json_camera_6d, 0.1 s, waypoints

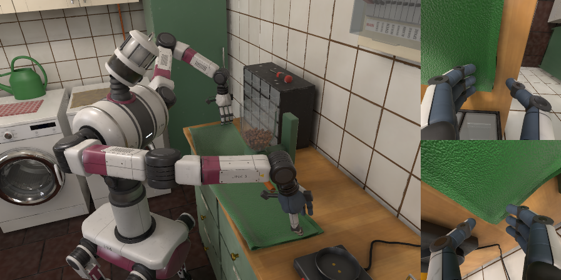R 282 251 968, 39 75 53, 32 -65 69, 55, tips 0 -37 145, 23 36 147, 0 35 147, -23 36 147. L 73 -113 1668, 7 88 48, -27 -44 86, 55, tips 0 37 145, 23 -36 147, 0 -36 147, -23 -36 147. Camera 1640, -6 -87 -49
{"right": {"position": [0.282, 0.251, 0.968], "rotation": [-0.862, 0.102, 0.496, 0.320, -0.650, 0.690], "gripper": 0.055, "thumb": [0.000, -0.037, 0.145], "index": [0.023, 0.036, 0.147], "middle": [0.000, 0.035, 0.147], "ring": [-0.023, 0.036, 0.147]}, "left": {"position": [0.073, -0.113, 1.668], "rotation": [-0.960, 0.188, -0.207, -0.271, -0.442, 0.855], "gripper": 0.055, "thumb": [0.000, 0.037, 0.145], "index": [0.023, -0.036, 0.147], "middle": [0.000, -0.036, 0.147], "ring": [-0.023, -0.036, 0.147]}}

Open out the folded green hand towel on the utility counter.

{"right": {"position": [0.280, 0.253, 0.970], "rotation": [-0.926, 0.238, 0.292, 0.110, -0.570, 0.814], "gripper": 0.055, "thumb": [0.000, -0.038, 0.145], "index": [0.023, 0.036, 0.147], "middle": [0.000, 0.036, 0.147], "ring": [-0.023, 0.036, 0.147]}, "left": {"position": [0.073, -0.113, 1.668], "rotation": [-0.960, 0.187, -0.207, -0.271, -0.449, 0.851], "gripper": 0.056, "thumb": [0.000, 0.037, 0.145], "index": [0.023, -0.036, 0.147], "middle": [0.000, -0.036, 0.147], "ring": [-0.023, -0.036, 0.147]}}
